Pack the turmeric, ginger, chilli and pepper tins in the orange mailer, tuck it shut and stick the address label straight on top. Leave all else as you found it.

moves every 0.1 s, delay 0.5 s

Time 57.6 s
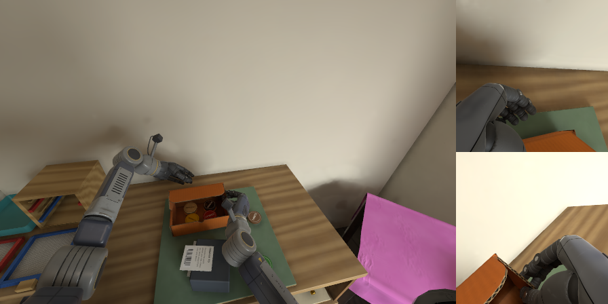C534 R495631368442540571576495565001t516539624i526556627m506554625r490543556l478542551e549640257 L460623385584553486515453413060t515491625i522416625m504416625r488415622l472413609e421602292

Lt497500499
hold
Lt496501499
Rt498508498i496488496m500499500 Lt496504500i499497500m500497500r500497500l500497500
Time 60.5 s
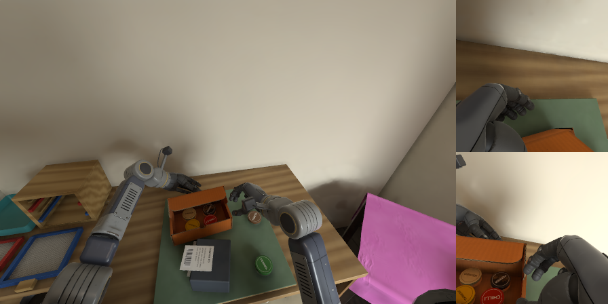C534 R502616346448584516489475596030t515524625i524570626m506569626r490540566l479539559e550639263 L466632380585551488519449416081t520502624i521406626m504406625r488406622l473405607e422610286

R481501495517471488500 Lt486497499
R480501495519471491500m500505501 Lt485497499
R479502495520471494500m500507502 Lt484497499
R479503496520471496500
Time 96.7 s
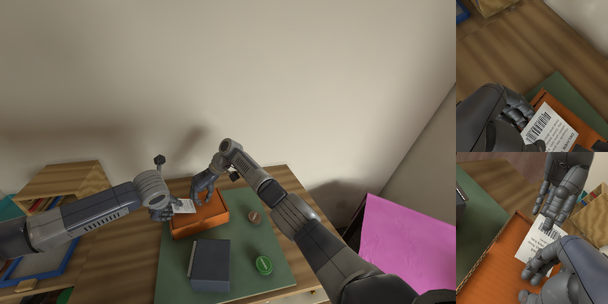C534 R472638370495600498408495462012t516534624i523561626m506561625r490540567l479539559e538595320 L450630357548577542588454486019t515468624i521430626m504438625r488438622l473436609e391574283

R503497500
R503491500 L501499500i501500500
R507486502t499498501 L503498500
R513484504t501504500 L505496500501501500500
R518484506t501505499 L509495502
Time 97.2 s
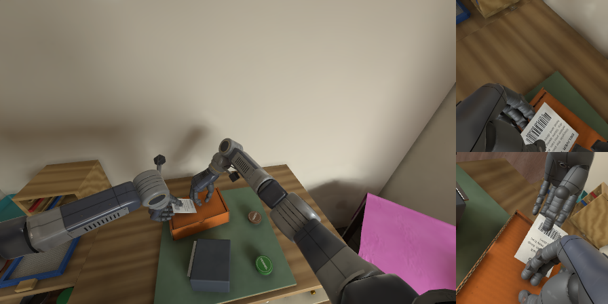C534 R472638370495600498408495462012t515534624i523561626m506561625r490540567l479539559e538595320 L450630357548577542588454486019t515468624i521431626m504438625r488438622l473436609e391574283

R518486507 L512496503500501500500
R512492504 L514497504500502501500i499500499
L514498505
L514499504500501500500e510497509
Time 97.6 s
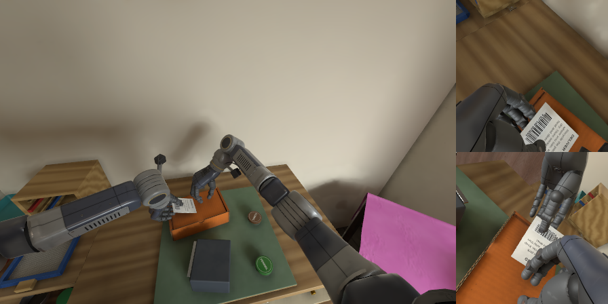C534 R474634371496600498408495462018t514528625i523561626m506561625r490540567l479539559e539594320 L451630357548577542587454486019t515468624i522431626m504438625r488438622l473436609e391573283

L514499503
L513499504500501500500
L513499504500502500500i500499501
L508499502
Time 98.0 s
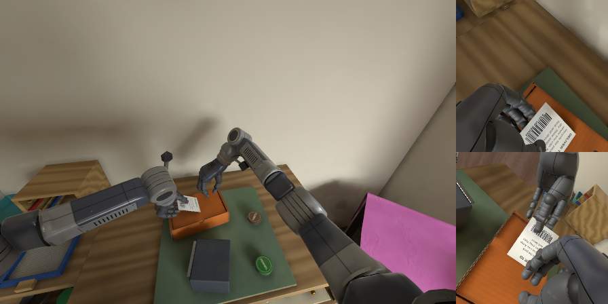C534 R480630373495600498408495462013t515533624i523561626m506561625r490540567l479539559e541591322 L456628359548577541587454483019t515468624i521431625m504438625r488438622l473436609e394573286

hold
hold
Li500501500
hold
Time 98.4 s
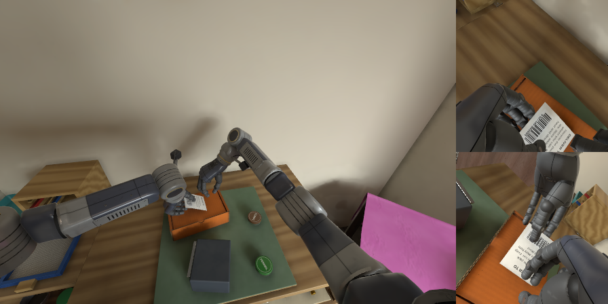C534 R480630373495600498408495462013t515533624i523561626m506561625r490540567l479539559e541591322 L461628361549578540587454483019t515468624i521431625m504438625r488438622l473436609e398572290

hold
hold
hold
hold
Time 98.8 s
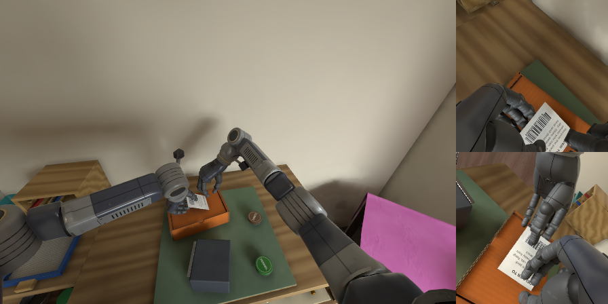C534 R480630373495600498408495462013t515533624i523561626m506561625r490540567l479539559e541591322 L463628362549578539587454482019t515468624i521430626m504438625r488438622l473436609e400573291

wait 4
Li501500500
hold
hold
hold
R495501497t500504500i500494499m500496500 L498504498
R490503495 L496508497
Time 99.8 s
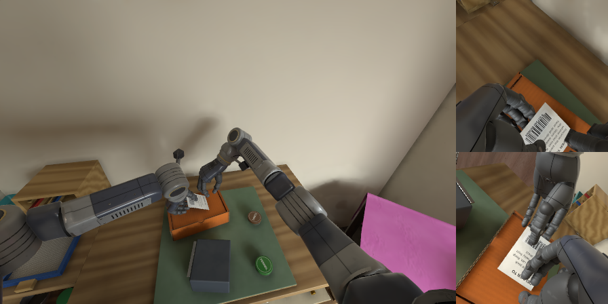C534 R480630373495600498408495462013t515533624i523561626m506561625r490540567l479539559e541591322 L463628362549577539587454482019t515468624i521431626m504438625r488438622l473436609e400573291

R487504493t500504500i500496500m500496500 L495509497i499500499
R487504494i500499500m500499500r500500499 L496509497
R490505494t501507498i499497499m500497499r500500497l500500498 L497507497i499499500
R492506495t500501500i500499500m500499500r500500499l500499500 L498504498
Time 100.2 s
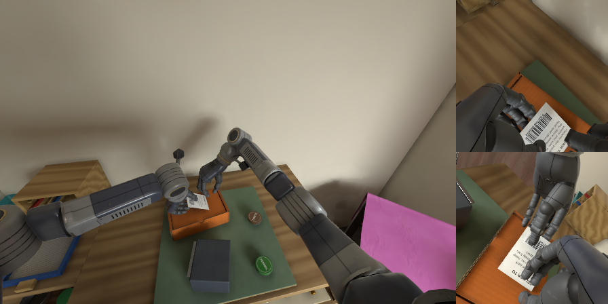C534 R480630373495600498408495462013t515533624i523561626m506561625r490540567l479539559e541591322 L463628362549577539587454482019t515468624i522431626m504438625r488438622l473436609e400573291

R493507496t500504498i500497499m500498499r500500499l500500499 L499502498
R495507496t500499500i500501500m500500501r500500501l500500501
R498507497t500498501r500500501
R499507498i500502501m500501501
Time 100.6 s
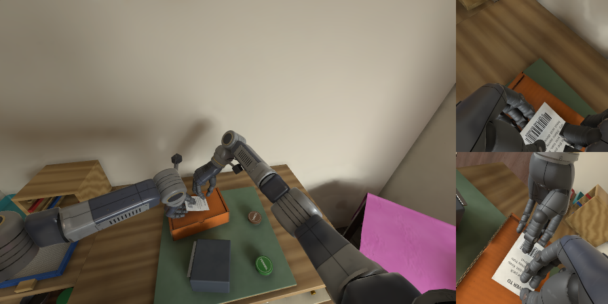C534 R474632371496600498408495462004t515537624i524556625m506557625r490540566l479539559e538592321 L461632361549577539587454482019t515468624i521431625m504438625r488438622l473436609e399575289

R499507498
R500506498 Li501501500
R501505498
R501506498
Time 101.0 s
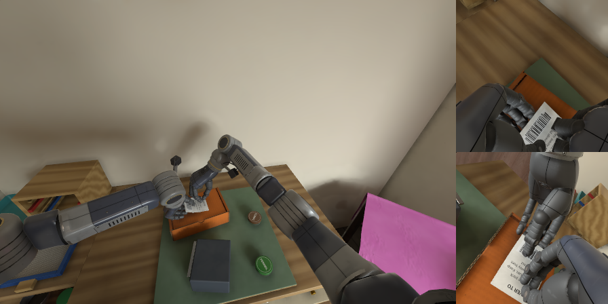C534 R471635370496600498408495462000t515541623i523554625m506555625r490540565l479539559e537593320 L460633361549577540587454482019t515468624i521430625m504438625r488438622l473436609e398576289

hold
L500500500
L499500500
R501506498t500498501 L498500499i499500500
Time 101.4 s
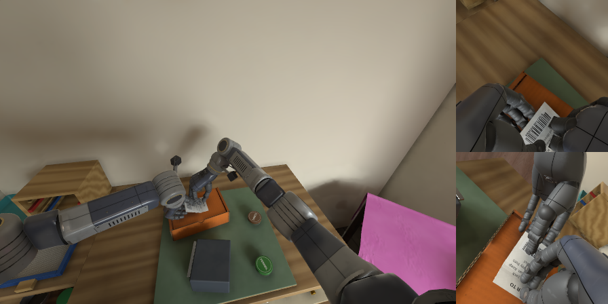C534 R470638370495600498408495462002t515538624i523555625m506556625r490540566l478539559e536594320 L460633361549577540587454482019t515468624i521430625m504438625r488438622l473436609e398576289

L495499498e497498498
L492499496e494496496
L490498496
L490498496
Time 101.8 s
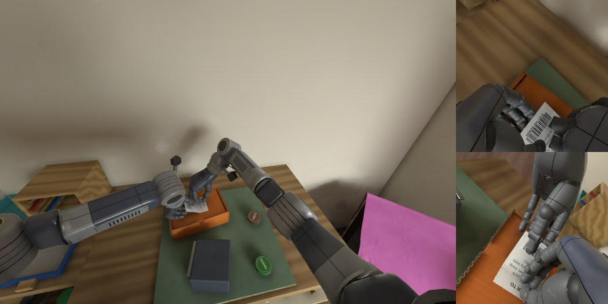C534 R470638371495600498408495462002t515539624i523555625m506556625r490540566l478539559e535594320 L460633361549578540587454482019t515468624i522431625m504438625r488438622l473436609e398576289

Rt499495501 L492498496i500502500
Rt499495501 L493499497i500504500
Rt499494501 L496500498i500506500
L499500499i500506500
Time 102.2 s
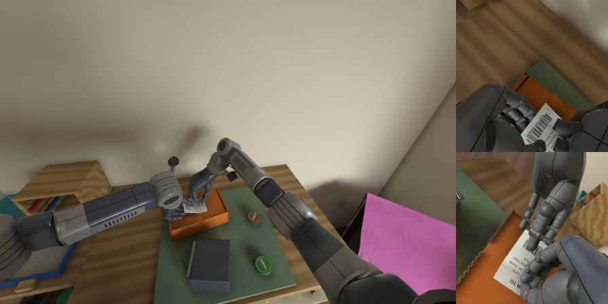C534 R470638370495600498408495462000t516541624i523555625m506555625r490540566l478539559e535594320 L458634360549577539587454482019t515468624i521431625m504438625r488438622l473436609e396575288

hold
Rt499494502
hold
Rt499493502
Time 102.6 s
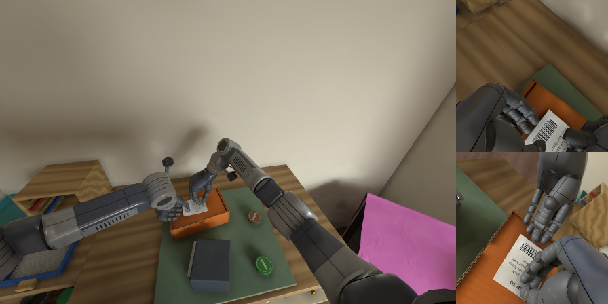C534 R470638371495600498408495462001t515540624i523555625m506556625r490540566l478539559e535594320 L454633359549577540587454482018t515468624i521433625m504438625r488438622l473436609e393575286

hold
L501500500
Rt498492502
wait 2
R502501499t498486502i500505500m500505500 L493490497t500509500i500490500m500491500r500490500l500490500
R501496498t499485501 L485480493t500518500i500482500m500484500r500486500l499482500
R497494495500500499500t499485501e502497501 L480478487t500520500i500479500m500480500r500480500l499483500e482487483
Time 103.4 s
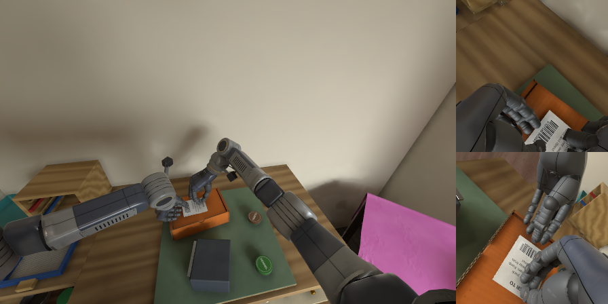C534 R470638370495600498408495462001t515539624i523555625m506556625r490540566l478539559e535594320 L454633359549577540587454482015t515468624i521438625m504438625r488438622l473436609e393575286

R493493492501501499500t501498499 L478481480t500514500r500487500l501490500e479487479
R490494489502501498500t501506499 L474483473r500491500l501495500e476490472
R488497487501501497500t501508499 L472485468l501496500
R489502489 L471487467
R492506493501500499500 L470488467
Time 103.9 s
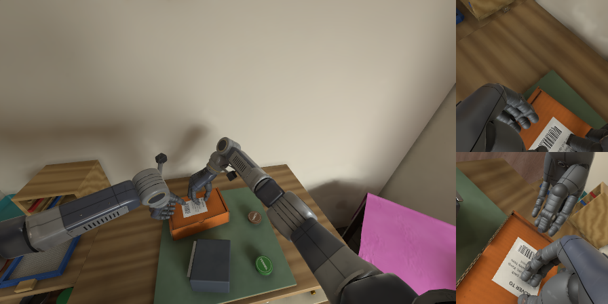C534 R470637370496600498408495462015t514529626i523559625m506559625r490540566l478539559e535594320 L451629358549577540587454482032t515476624i521429625m504430625r488430622l472426610e391573283

R497508497t500501500 L471487467e481494457
R500507498500500500500 L474488469e484491458
R501505498 L485493481
hold
